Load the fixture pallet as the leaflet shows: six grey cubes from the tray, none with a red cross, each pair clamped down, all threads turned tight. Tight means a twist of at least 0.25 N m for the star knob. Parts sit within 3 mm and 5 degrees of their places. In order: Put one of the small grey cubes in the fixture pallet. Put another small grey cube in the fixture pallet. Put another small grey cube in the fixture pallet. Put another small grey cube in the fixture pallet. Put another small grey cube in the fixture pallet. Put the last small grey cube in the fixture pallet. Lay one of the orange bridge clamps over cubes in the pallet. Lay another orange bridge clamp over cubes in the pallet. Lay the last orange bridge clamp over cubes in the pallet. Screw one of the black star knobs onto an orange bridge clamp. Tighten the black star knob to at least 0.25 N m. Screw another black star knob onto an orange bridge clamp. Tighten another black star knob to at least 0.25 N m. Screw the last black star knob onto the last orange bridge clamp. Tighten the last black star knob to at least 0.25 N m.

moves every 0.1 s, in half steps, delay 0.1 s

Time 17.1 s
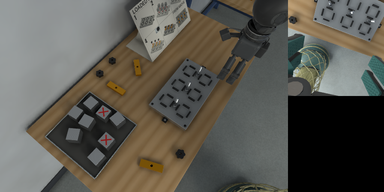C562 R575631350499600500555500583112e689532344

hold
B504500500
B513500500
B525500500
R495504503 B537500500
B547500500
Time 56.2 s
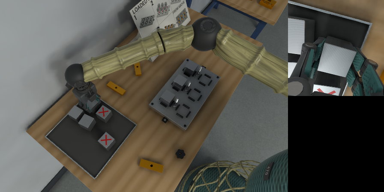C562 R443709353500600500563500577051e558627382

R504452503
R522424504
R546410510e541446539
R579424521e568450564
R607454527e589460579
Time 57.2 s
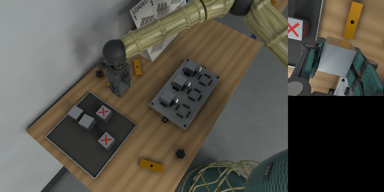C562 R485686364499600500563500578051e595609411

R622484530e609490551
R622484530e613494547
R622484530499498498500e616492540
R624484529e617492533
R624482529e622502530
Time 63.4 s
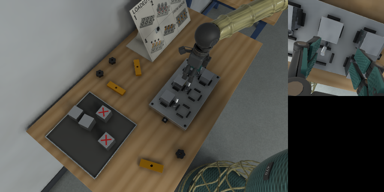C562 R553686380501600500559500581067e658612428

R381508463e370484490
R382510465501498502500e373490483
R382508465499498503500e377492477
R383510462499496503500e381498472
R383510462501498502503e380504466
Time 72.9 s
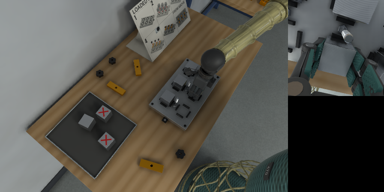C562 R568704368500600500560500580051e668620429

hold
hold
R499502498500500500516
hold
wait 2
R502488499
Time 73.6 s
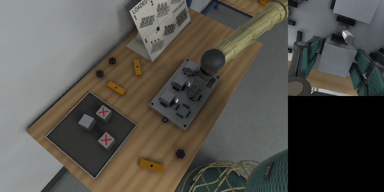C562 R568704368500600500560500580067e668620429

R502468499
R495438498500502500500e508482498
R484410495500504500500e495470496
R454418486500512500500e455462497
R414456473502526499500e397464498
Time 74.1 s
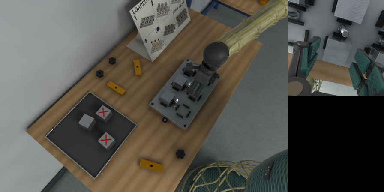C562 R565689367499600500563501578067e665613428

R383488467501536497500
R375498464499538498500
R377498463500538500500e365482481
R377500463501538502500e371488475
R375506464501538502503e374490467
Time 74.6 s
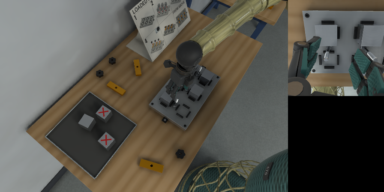C562 R535685358501600500585499553067e628607424

R375510464501538502500e381494463
R377512463499540503500e382500456
R377514463500540504500e386502452
R376516466502538504500e391508449
R375516464501538502500e393512443
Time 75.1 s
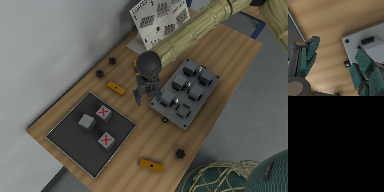C562 R501688348501600500598499519070e596606411

R377518463501538502500e394514436
R377516463502538504500e401514432
R375516464502538504500e403518427
R376516466502538504500e407520423
R378516467502538504500e411522418
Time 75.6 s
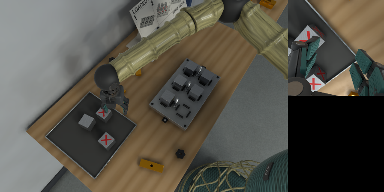C562 R468693339501600500599499484070e568611391

R386516468501536502500e417528415
R405512474499528503500e434522426
R431508480500520504500e456516446
R458506488502514504500e472512465
R477502494502508504500
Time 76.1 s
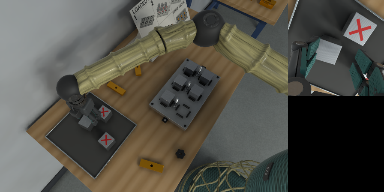C562 R443696331501600499591499458070e552617373

R487502498
hold
hold
hold
hold
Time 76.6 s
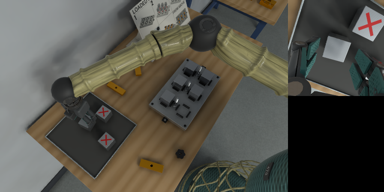C562 R440697331500600500590500456070e551617372

hold
R501500502
hold
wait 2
R502514499500502500500
R501532497
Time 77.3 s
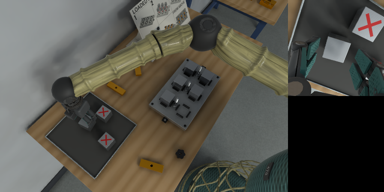C562 R441697331500600500590500456070e552617372

R499544498
R499546498e495530498
R502538499
R500526500
R500512500
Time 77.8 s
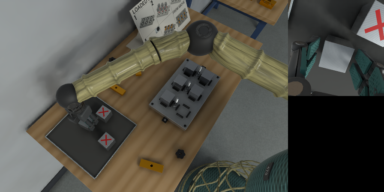C562 R441707331500600500590500455070e551623372

hold
hold
R500500500500500500468
hold
hold
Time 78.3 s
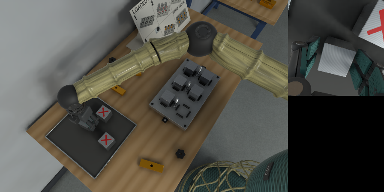C562 R441709331500600500590500455058e550623372

hold
hold
hold
R500480500
R503456501
R514422501500496500500e515458515
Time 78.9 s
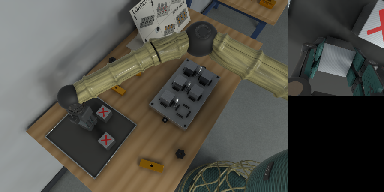C562 R441706331500600500590500455051e551621372

R533404503500488500500e530450532
R571424510500476500500e551450557
R604454513499464498500e570460576
R620474518499458498500e580470582
R623480519501456497500e585476579
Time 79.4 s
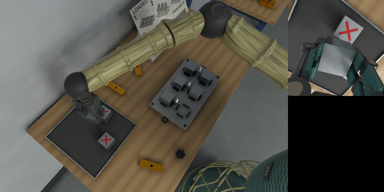C562 R458689333499600500597501475051e566609388

R624482516500456496500e583480571
R623482514498456496500e585482566
R624482516499456498500e590484563
R624480516499456498500e593488560
R624480516500456496500e593492555
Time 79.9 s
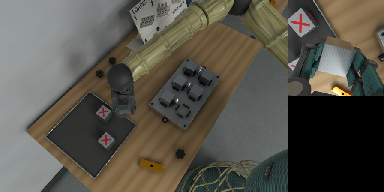C562 R491685338499600501599501516051e591604407

R624482516500456496500e594490550
R624482516501454497500e597494546
R624482516499454498500e602496543
R623482514499456498500e605500540
R621486515499456498500e604506533
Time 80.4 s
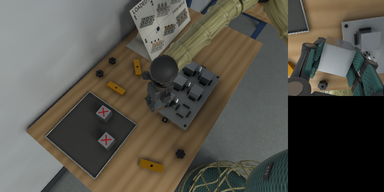C562 R524680342499600500584501555051e618603420

R618498514501456497500e603514532
R611518514501462497500e595522526
R575552510501474497500e560536520
R536580504499486498500
R512576501
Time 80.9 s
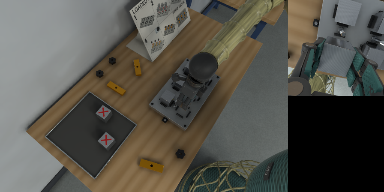C562 R550687346499600501562500579051e637610426

R505550497499498498500
R505524497
R502512499
hold
hold
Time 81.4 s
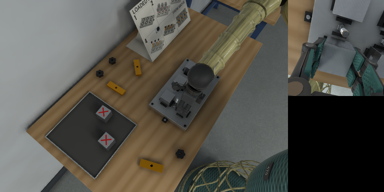C562 R551698346500600500561500579051e636613427

hold
hold
hold
R499506498
R498516496e494514501
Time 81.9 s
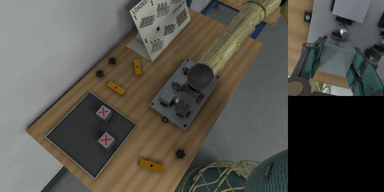C562 R551699346500600500561500580051e636614427

R498520496
R499518498
R502514499
R502512499
hold
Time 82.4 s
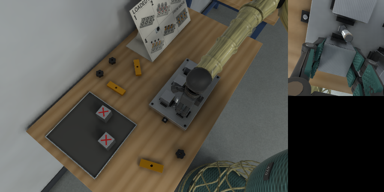C562 R551704346500600500561500580051e635617427

R499500498
hold
hold
R500498500
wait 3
R499500498500500500516
hold
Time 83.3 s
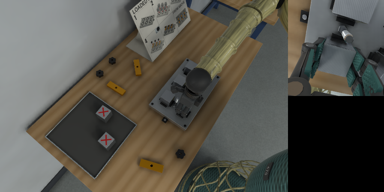C562 R551704346500600500561500580054e635616427

hold
hold
R500492500
R500478500
R494462489500498500500
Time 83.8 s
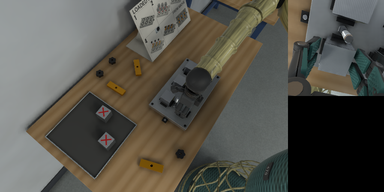C562 R551702346500600500561500580067e635615427

R480448467500494500497e467472488
R463452443500490500493e433472481
R446478420500486500500e399480472
R437500407500484500497e374490458
R437514402500482500500e370500451
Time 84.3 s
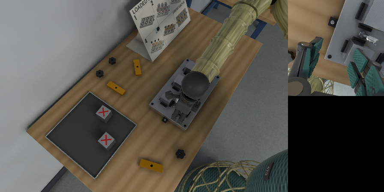C562 R540693329500600500552500585057e614609420

R437520402500482500500e375508448
R440526403500484500500e378512440
R438528404500484500495e385516436
R438530404498482501500e391522431
R440528407499484503500e403520432
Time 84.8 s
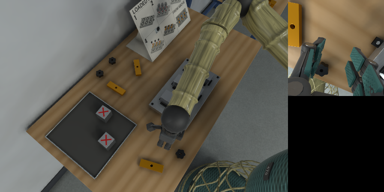C562 R524700303501600501538499593052e582612403

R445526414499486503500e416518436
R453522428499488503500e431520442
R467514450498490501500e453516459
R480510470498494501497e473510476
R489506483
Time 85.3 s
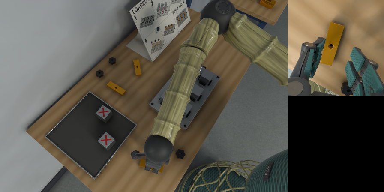C562 R513705286501600500528500596052e565616389

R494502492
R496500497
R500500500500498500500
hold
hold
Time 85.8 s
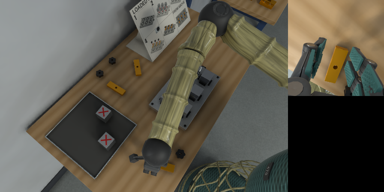C562 R512706285500600500527500596049e564616388

hold
hold
R520500499500500500497
R542498498e514496513
R567496498501502502495e521500523
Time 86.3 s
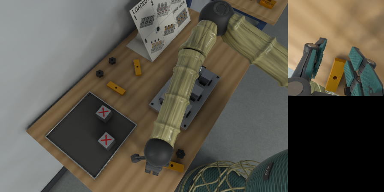C562 R516706285500600500528500596046e566616389

R580498498500502500493
R570500499
R549500499
R529498498500500500500
R515500499
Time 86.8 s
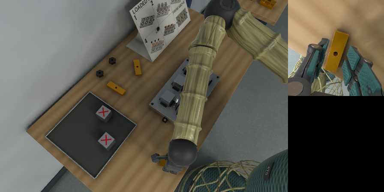C562 R532705284499600500528500596039e570614394

R507500501e504506503
hold
hold
hold
R501512497500498500500
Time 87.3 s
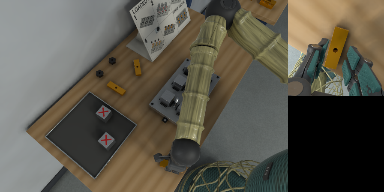C562 R533705285499600500528500596039e571615394

R504526498499498498500
R502534499499498498500e495524498
R502536499e494528497
R502530499e495522498
R500518500
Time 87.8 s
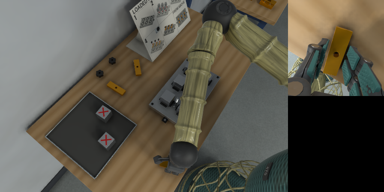C562 R533713284500600500527500596039e569620394

R500510500
hold
hold
R500498500500498500479
hold
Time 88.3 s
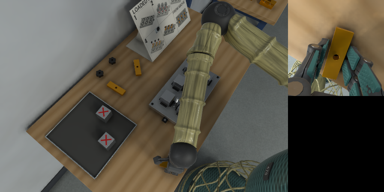C562 R533714284500600500527500596035e569621394

R500500500500500500500
hold
hold
hold
R499482498
R501462502e508476502
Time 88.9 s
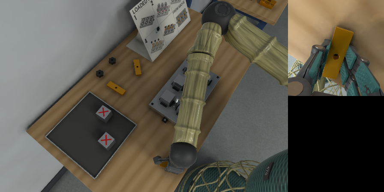C562 R533713284500600500527500596030e569619394

R504442525500504500500e532464522
R507434553500510500500e556464543
R512440582500514500500e581466559
R513456602500516500500e598472566
R514460608502516499500e603478563
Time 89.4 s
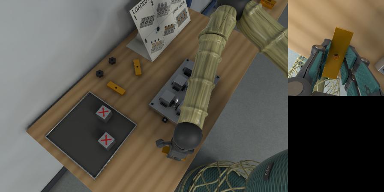C562 R535699301500600499536501593030e587611406

R514460608502518499500e604482556
R514460608502518499500e609482553
R515462610502518499500e611482548
R513462611502518499500e607488540
R511462607500518500500e604492533
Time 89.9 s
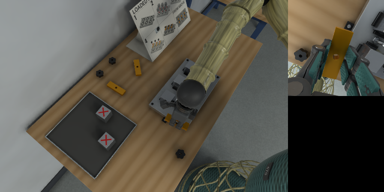C562 R539688331500600500551500586030e616607420

R512470600502516499500e594496527
R511480589502514499500e578502520
R508492566502510499500e554504512
R504500541502508499500e534502509
R501504520e514504504
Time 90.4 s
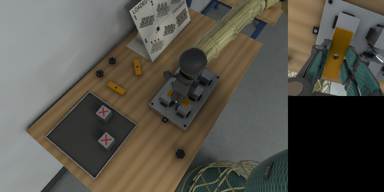C562 R542684352500600500560500580030e635607425

R500506504
hold
R499502498
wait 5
R499498498
hold
hold
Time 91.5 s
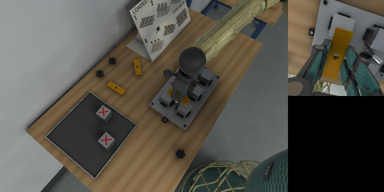C562 R542685353500600500561500579030e635608425

hold
R500510500
R500522500
R500526500
R500526500
R501528497
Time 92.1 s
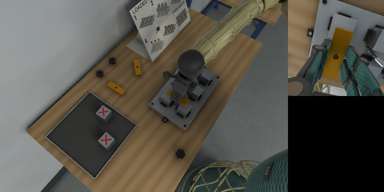C562 R542689353500600500561500580030e634610426

R501526497e500518504
R500520500
R500514500
hold
R499502498
